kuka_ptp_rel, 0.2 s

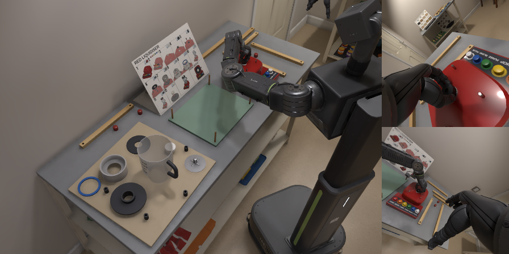R joints 145 52 -109 114 106 -72 41, 448 -155 1286, 0 0 -100, 94 35 0, 81, tips 13 -10 103, 18 89 104, 3 90 105, -11 90 102, -24 88 86. L joints 72 21 -70 57 90 -62 -38, 643 65 962, -1 2 -100, -41 91 2, 23, tips 15 -22 104, 20 -56 105, 5 -57 104, -9 -36 47, -18 -35 42. Torso joints 763. Base. Camera -583 884 2051, 62 -26 -74, -40 -92 -1

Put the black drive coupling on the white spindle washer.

L: PTP_REL {A1 0.92, A2 -3.04, A3 1.03, A4 -6.59, A5 2.19, A6 -4.09, A7 -9.24}
L: GRIP(7.6)
L: SET_thumb({thumb_x -0.8, thumb_y 2.3, thumb_z 1.4})
L: SET_index({index_x -0.3, index_y -1.1, index_z 0.5})
L: SET_middle({middle_x 0.1, middle_y -1.3, middle_z 1.1})
